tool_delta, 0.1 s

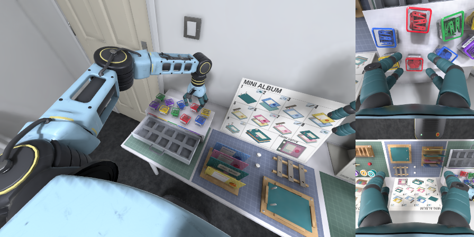R 333 168 95, 0 100 0, -89 0 45, 112, tips 19 -66 131, 19 66 131, -19 66 131, -19 -66 131. L 87 473 461, -1 100 -2, -84 0 54, 50, tips 19 33 131, 19 -33 131, -19 -33 131, -19 33 131. Base. Head 27 52. Camera 1399, 0 79 61, 100 0 0

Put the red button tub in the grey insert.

R500500500i500500500m500500500r500500500 L482498500500498501501t500500500i500500500m500500500r500501500 B500500500
